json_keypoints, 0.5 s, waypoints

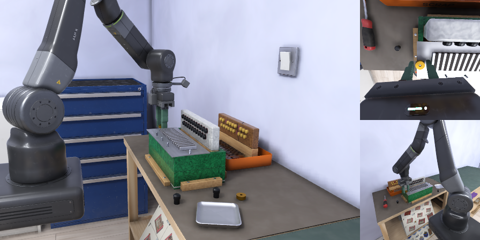R 453 155 111, 0 0 -100, 12 -99 0, 32. Base. Camera 161 -893 387, 32 92 -23, 95 -32 1
{"arm": {"points": [452.4, 155.0, 231.4, 449.5, 181.0, 111.4, 455.7, 129.0, 111.4]}, "base": [0.0, 0.0, 0.000]}

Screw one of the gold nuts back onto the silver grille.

{"arm": {"points": [453.2, 154.2, 231.3, 428.1, 162.2, 111.4, 477.9, 146.2, 111.3]}}
